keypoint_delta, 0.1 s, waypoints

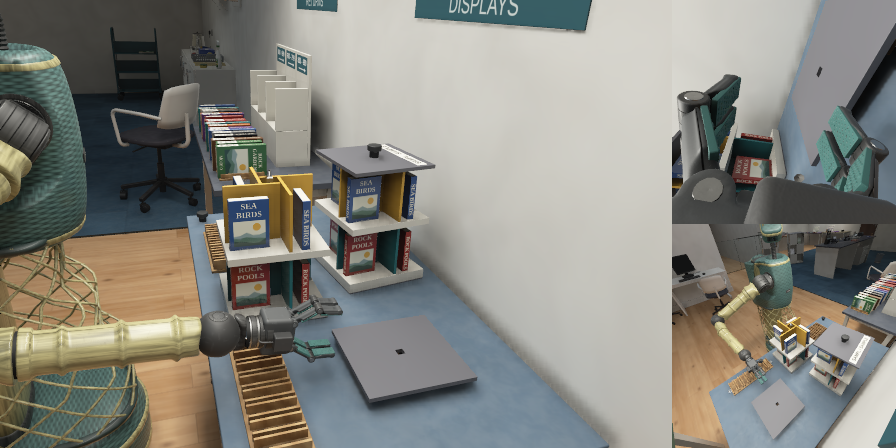R 12 612 895, 94 12 32, -12 99 -3, 88. Base. Camera 725, 1 39 92, 100 -4 0

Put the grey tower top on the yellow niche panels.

R501508501504510497496509494 B500500500
